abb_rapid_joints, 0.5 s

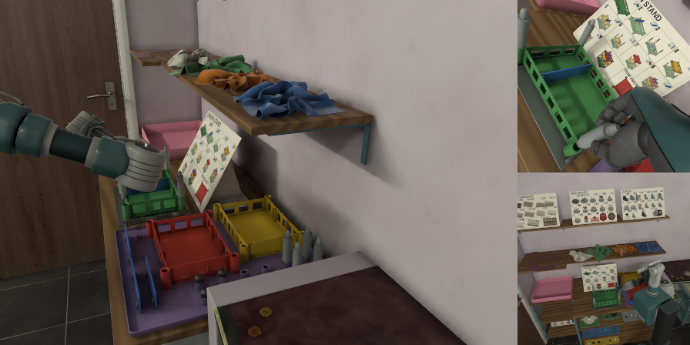R joints 64 34 -86 129 29 -89 83, 431 20 167, 1 4 -100, 99 16 2, 15, tips 15 31 124, 21 62 126, 4 60 125, -13 55 121, -28 57 109. Torso joints 745. Base. Camera -66 -1144 679, 64 67 -38, 73 -69 1
MoveAbsJ [63.9,33.7,-85.7,128.9,28.7,-89.1,83.5], vmax, fine, tool0;
g_MoveTo 15.1;
Set_thumb [14.7,31.1,124.5];
Set_index [21.5,61.9,125.7];
Set_middle [3.7,60.4,125.4];
Set_ring [-12.7,55.0,121.3];
Set_little [-27.7,56.6,109.4];
Set_torso [745.3];
Set_base [0.0,0.0,0.0];

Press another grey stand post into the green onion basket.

MoveAbsJ [63.0,33.1,-87.2,127.7,26.8,-89.4,83.0], vmax, fine, tool0;
g_MoveTo 0.0;
Set_thumb [16.0,48.3,119.4];
Set_index [20.6,49.4,121.7];
Set_middle [4.1,54.9,123.3];
Set_ring [-12.7,54.9,121.3];
Set_little [-27.6,56.5,109.4];
Set_base [0.1,0.0,0.0];
